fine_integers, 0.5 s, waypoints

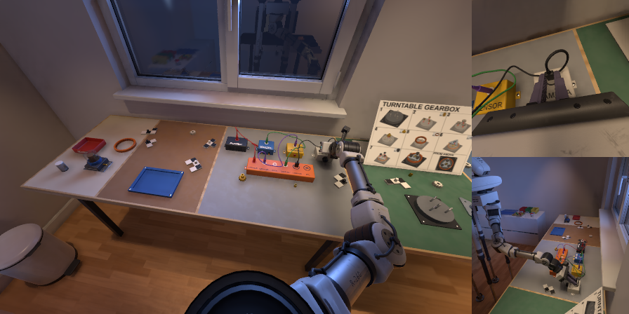R 992 -306 822, 79 0 -62, 0 -100 0, 16. Base. Head 10 44. Camera 251 14 1409, 71 12 -70, 17 -98 0
99243,-30618,82172,28221,-61,13764,1571,0,0,0,1736,7682

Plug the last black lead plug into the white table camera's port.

99246,-30618,81972,28221,-61,13764,3471,5,23,0,1758,7685
